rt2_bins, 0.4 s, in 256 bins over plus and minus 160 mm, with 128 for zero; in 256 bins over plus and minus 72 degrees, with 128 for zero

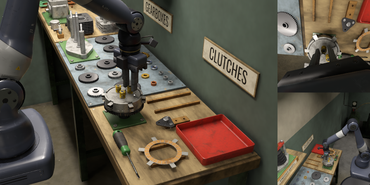R 465 98 124, 0 0 -100, 37 -93 0, 28. Base. Camera 83 -880 715, 33 79 -51, 92 -39 0

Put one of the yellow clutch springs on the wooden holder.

0 128 128 128 128 128 128 225 128 128 128
